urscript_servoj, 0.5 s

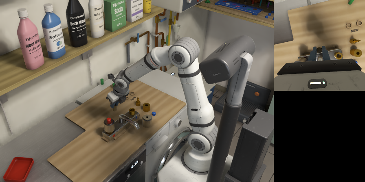R joints -7 14 121 -14 24 25, 564 39 137, 38 -5 -92, -12 -99 1, 19. Torso joints 480. Base. Camera -306 886 1147, 51 -61 -61, -77 -64 0
servoj([-0.1184, 0.2471, 2.1100, -0.2372, 0.4153, 0.4349])
rq_move(212)
set_torso([0.480])
set_base([0.000, 0.000, 0.0000])

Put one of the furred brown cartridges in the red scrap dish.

servoj([-0.3077, 0.3985, 1.8942, -0.2141, 0.4756, 0.4164])
rq_move(255)
